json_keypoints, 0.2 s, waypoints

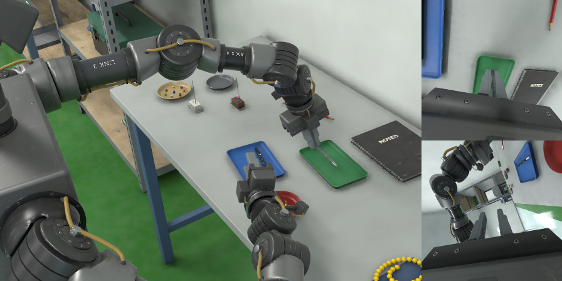R 515 57 166, 26 97 0, -18 5 -98, 25. L 756 195 48, 26 0 -97, 97 0 26, 6. Camera 97 -921 977, 27 78 -57, 91 -40 -11
{"right": {"points": [484.1, -59.2, 165.3, 519.4, 55.4, 187.8, 511.3, 57.8, 143.8]}, "left": {"points": [724.9, 194.9, 163.6, 768.4, 195.1, 51.0, 743.5, 195.3, 44.3]}}

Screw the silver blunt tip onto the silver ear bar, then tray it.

{"right": {"points": [484.0, -59.1, 165.3, 519.3, 55.5, 187.9, 511.2, 57.9, 143.9]}, "left": {"points": [725.6, 194.7, 160.5, 766.5, 194.9, 47.3, 747.2, 195.0, 42.1]}}
